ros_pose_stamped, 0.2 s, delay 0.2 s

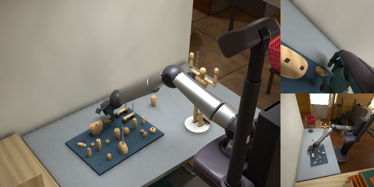R 762 146 35, -1 -14 -99, 100 -4 0, 15, tips 17 25 107, 17 68 107, 7 43 74, -10 41 66, -21 39 60. Base. Camera -688 1086 1517, 62 -49 -61, -62 -79 0
pose: {position: {x: 0.7622, y: 0.1459, z: 0.0347}, orientation: {x: 0.718, y: 0.692, z: -0.051, w: 0.047}}
gripper: {position: 0.0152}
thumb: {thumb_x: 0.0170, thumb_y: 0.0254, thumb_z: 0.1065}
index: {index_x: 0.0171, index_y: 0.0683, index_z: 0.1075}
middle: {middle_x: 0.0066, middle_y: 0.0430, middle_z: 0.0743}
ring: {ring_x: -0.0097, ring_y: 0.0405, ring_z: 0.0661}
little: {little_x: -0.0214, little_y: 0.0389, little_z: 0.0596}
base: {forward: 0.0000, left: 0.0000, turn_left: 0.000}

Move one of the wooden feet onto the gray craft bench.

pose: {position: {x: 0.7618, y: 0.1466, z: 0.0263}, orientation: {x: 0.720, y: 0.691, z: -0.050, w: 0.048}}
gripper: {position: 0.0154}
index: {index_x: 0.0173, index_y: 0.0688, index_z: 0.1075}
middle: {middle_x: 0.0066, middle_y: 0.0430, middle_z: 0.0744}
ring: {ring_x: -0.0097, ring_y: 0.0408, ring_z: 0.0662}
little: {little_x: -0.0217, little_y: 0.0389, little_z: 0.0597}
base: {forward: -0.0001, left: -0.0001, turn_left: 0.000}
